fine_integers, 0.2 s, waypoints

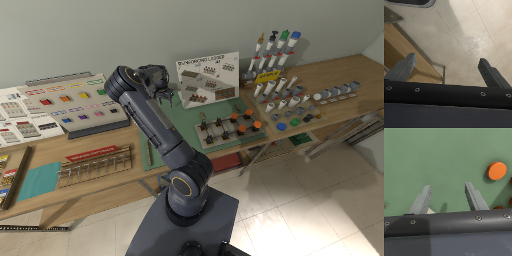R 412 -578 104, -1 0 -100, 100 10 -1, 58. L 316 363 263, 0 0 -100, 0 100 0, 110. Base. Head -66 54. Camera 2 -67 745, 24 -53 -81, -91 -41 0
41161,-57759,10373,-21039,-23211,75,5835,31567,36318,26314,-2,-31399,8,11000,0,0,0,-11477,9502

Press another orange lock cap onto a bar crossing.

46907,-57207,10085,-20906,-23473,14,5835,31555,36313,26311,0,-31406,13,11000,3,13,5,-11468,9501
